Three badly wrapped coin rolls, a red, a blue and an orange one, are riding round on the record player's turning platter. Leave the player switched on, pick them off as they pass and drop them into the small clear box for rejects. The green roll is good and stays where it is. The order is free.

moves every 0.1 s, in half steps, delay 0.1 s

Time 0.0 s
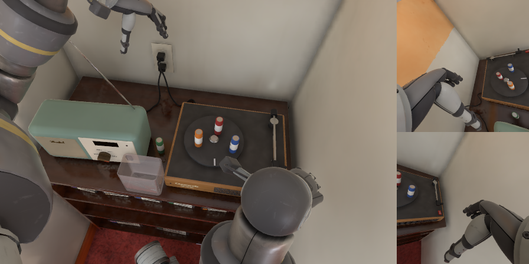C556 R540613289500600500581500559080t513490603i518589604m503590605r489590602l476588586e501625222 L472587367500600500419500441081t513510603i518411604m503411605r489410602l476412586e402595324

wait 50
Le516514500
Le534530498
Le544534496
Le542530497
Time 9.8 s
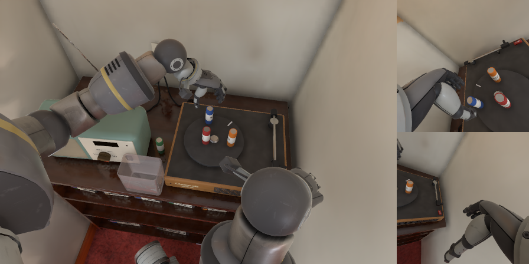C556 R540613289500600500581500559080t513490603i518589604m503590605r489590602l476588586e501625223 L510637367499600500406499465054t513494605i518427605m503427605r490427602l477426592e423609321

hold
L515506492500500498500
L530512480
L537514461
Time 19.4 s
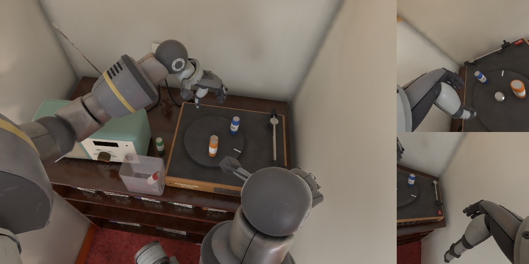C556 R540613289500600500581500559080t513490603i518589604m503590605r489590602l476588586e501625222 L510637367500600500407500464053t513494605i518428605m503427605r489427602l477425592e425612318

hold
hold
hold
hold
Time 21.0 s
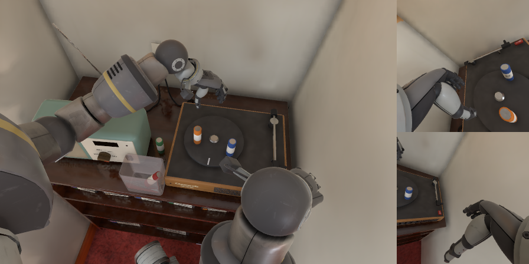C556 R540613289500600500581500559080t513490603i518589604m503590605r489590602l476588586e501625222 L510637367500600500407500464053t513494605i518428605m503427605r489427602l477425592e425612318

hold
hold
hold
hold
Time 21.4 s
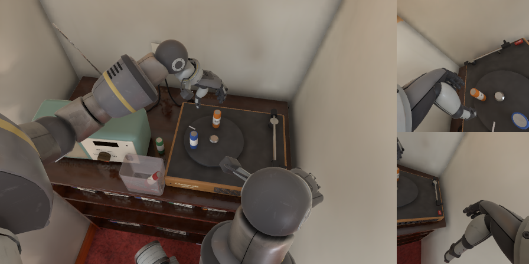C556 R540613289500600500581500559080t513490603i518589604m503590605r489590602l476588586e501625222 L510637367500600500407500464053t513494605i518428605m503427605r489427602l477425592e425612318

hold
hold
hold
hold
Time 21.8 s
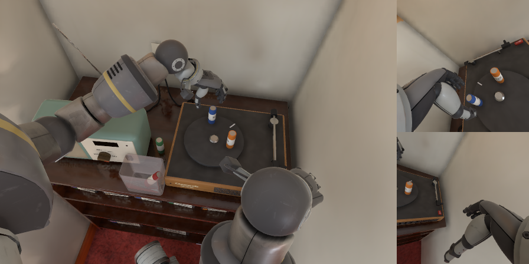C556 R540613289500600500581500559080t513490603i518589604m503590605r489590602l476588586e501625222 L510637367500600500407500464053t513494605i518428605m503427605r489427602l477425592e425612318

hold
hold
hold
hold
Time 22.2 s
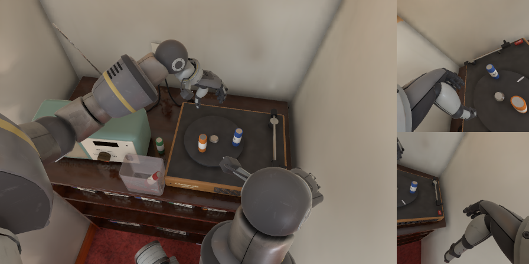C556 R540613289500600500581500559080t513490603i518589604m503590605r489590602l476588586e501625222 L510637367500600500407500464053t513494605i518428605m503427605r489427602l477425592e425612318

hold
hold
hold
hold
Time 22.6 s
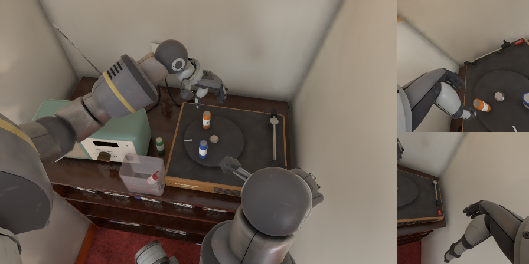C556 R540613289500600500581500559080t513490603i518589604m503590605r489590602l476588586e501625222 L510637367500600500407500464053t513494605i518428605m503427605r489427602l477425592e425612318

hold
hold
hold
hold
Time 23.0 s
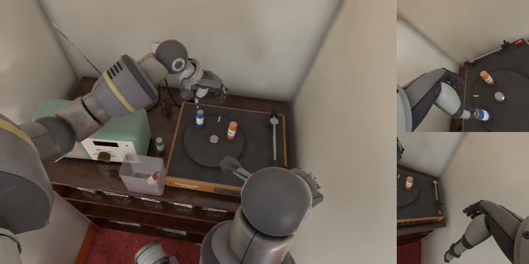C556 R540613289500600500581500559080t513490603i518589604m503590605r489590602l476588586e501625222 L510637367500600500407500464053t513494605i518428605m503427605r489427602l477425592e425612318

hold
hold
hold
hold
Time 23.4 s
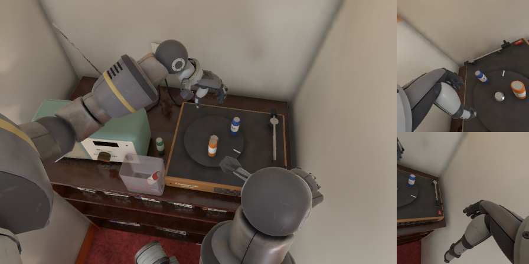C556 R540613289500600500581500559080t513490603i518589604m503590605r489590602l476588586e501625222 L510637367500600500407500464053t513494605i518428605m503427605r489427602l477425592e425612318

hold
hold
hold
hold
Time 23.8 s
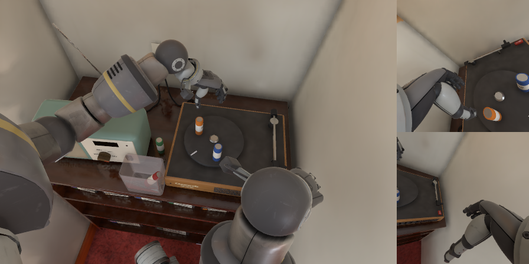C556 R540613289500600500581500559080t513490603i518589604m503590605r489590602l476588586e501625222 L510637367500600500407500464053t513494605i518428605m503427605r489427602l477425592e425612318

hold
hold
hold
hold
